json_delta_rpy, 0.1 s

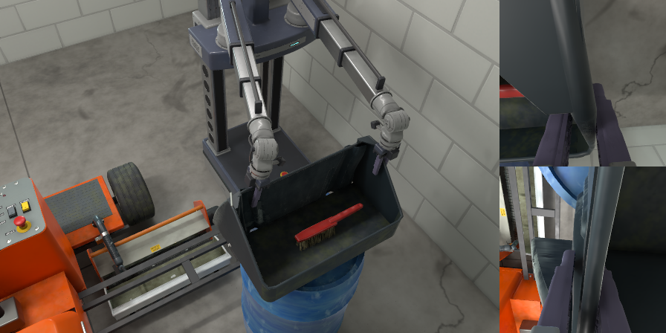R 733 -468 997, -1 -18 -98, 100 0 -1, 16. L 833 -10 993, -1 0 -100, 0 100 0, 18. Camera 1477 -902 2187, -56 32 -76, 49 87 0

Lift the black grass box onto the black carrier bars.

{"right": {"position": {"x": -0.7, "y": 0.8, "z": 0.6}, "rotation": {"roll": 0.2, "pitch": -0.6, "yaw": 0.1}, "grip": 0.00}, "left": {"position": {"x": 0.4, "y": 0.2, "z": 1.1}, "rotation": {"roll": 0.0, "pitch": -0.1, "yaw": 0.0}, "grip": 0.00}}
